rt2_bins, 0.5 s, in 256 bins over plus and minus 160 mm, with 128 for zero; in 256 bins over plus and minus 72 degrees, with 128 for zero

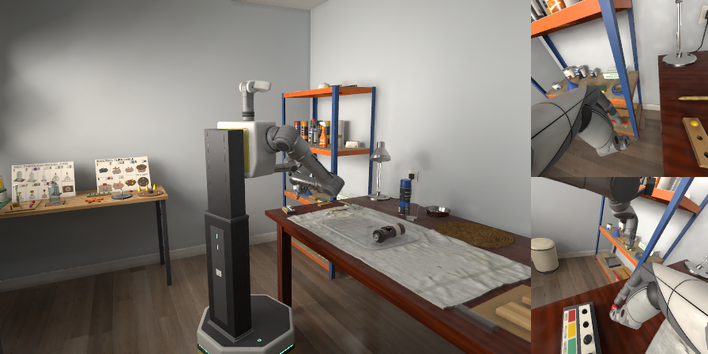R 565 102 98, -10 28 -95, 93 35 0, 3, tips 16 36 135, 17 62 135, 7 48 68, -11 46 60. L 800 226 113, 8 -34 -94, -97 -25 1, 13, tips 15 -30 134, 16 -71 135, 7 -47 80, -11 -44 71. Base. Camera -1097 -1345 660, 67 72 -19, 73 -69 -2

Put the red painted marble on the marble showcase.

0 111 154 124 132 130 127 255 129 128 128 128 128 128 128 128 128 128 129 128 134 127 128 128 128 129 223 128 128 128 128 128 128 128 128 128 128 128 128 128 128 128
